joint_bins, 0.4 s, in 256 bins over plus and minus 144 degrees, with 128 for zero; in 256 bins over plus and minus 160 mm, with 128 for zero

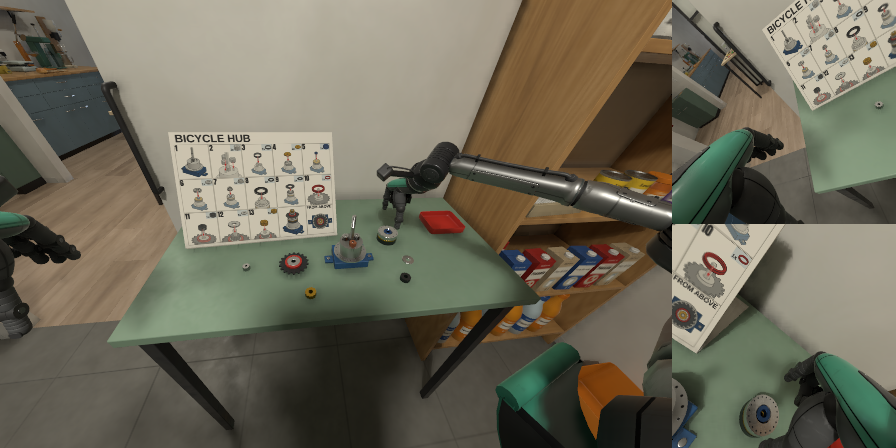R joints 118 80 -114 105 66 -57 46, 541 -408 96, 0 0 -100, 97 -24 0, 52, tips 15 2 125, 15 95 127, 6 44 75, -10 40 66, -21 39 60. L joints 59 58 -30 132 58 -101 50, 451 212 194, 0 1 -100, -100 0 0, 96, tips 15 12 123, 21 -106 124, 4 -106 125, -13 -107 122, -28 -104 102. Torso joints 234. Base. Camera 143 -38 448, 71 -36 -61, -41 -91 6

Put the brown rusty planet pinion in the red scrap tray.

137 122 127 136 127 110 151 69 128 141 128 128 118 129 128 128 128 128 128 128 128 128 128 128 128 128 128 128 128 128 255 128 128 128 128 128 128 128 128 128 128 128 128 128 128 128 127 128 128 128
